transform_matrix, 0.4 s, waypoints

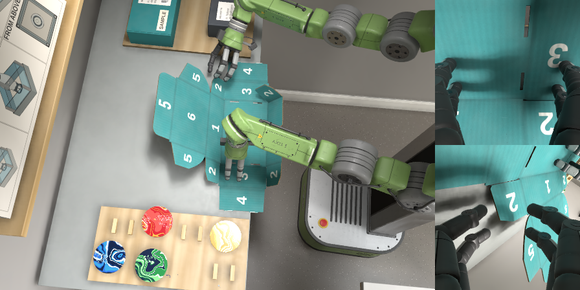R 672 -191 56, 27 77 -58, -41 64 66, 50, tips 19 -33 147, 18 33 147, -18 33 147, -18 -33 147. L 580 77 14, 1 0 -100, -5 100 0, 126, tips 18 74 146, 18 -74 146, -18 -74 146, -18 74 146. Base. Camera 572 504 1287, 5 -34 -94, -99 -14 0
right matrix: -0.871 -0.407 0.274 0.672 -0.055 0.637 0.769 -0.191 -0.487 0.655 -0.577 0.056; gripper: 0.050; thumb: 0.019 -0.033 0.147; index: 0.018 0.033 0.147; middle: -0.018 0.033 0.147; ring: -0.018 -0.033 0.147
left matrix: -0.999 -0.050 0.006 0.580 -0.050 0.999 0.000 0.077 -0.006 0.000 -1.000 0.014; gripper: 0.126; thumb: 0.018 0.074 0.146; index: 0.018 -0.074 0.146; middle: -0.018 -0.074 0.146; ring: -0.018 0.074 0.146
base: 0.000 0.000 0.000

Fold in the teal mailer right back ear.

right matrix: -0.865 -0.414 0.285 0.677 -0.055 0.641 0.765 -0.146 -0.499 0.646 -0.578 0.052; gripper: 0.051
left matrix: -0.999 -0.042 0.002 0.578 -0.042 0.999 -0.002 0.077 -0.002 -0.002 -1.000 -0.001; gripper: 0.117; thumb: 0.016 0.066 0.149; index: 0.018 -0.067 0.149; middle: -0.018 -0.069 0.149; ring: -0.018 0.069 0.148
